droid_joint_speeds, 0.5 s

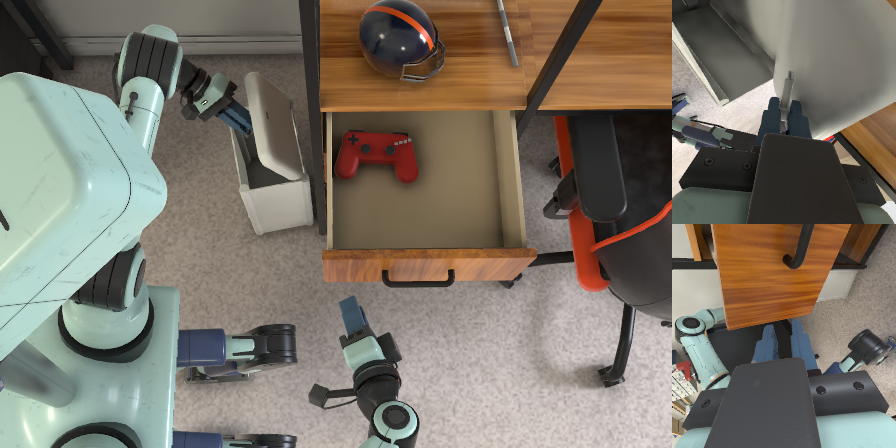R joints 11 33 42 102 21 44 -27, 319 118 680, -22 84 -50, 38 -40 -84, 20. L joints 78 47 -8 88 66 77 -47, 112 557 435, 70 -38 -60, 69 13 72, 13. Torso joints 23. Camera 293 -83 1795, 0 30 -96, 100 -1 0

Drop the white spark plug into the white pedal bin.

[0.00, 0.00, 0.00, 0.00, 0.00, 0.00, 0.00, 0.79, 0.00, 0.00, 0.00, 0.00, 0.00, 0.00, 0.00, 0.70, 0.000]
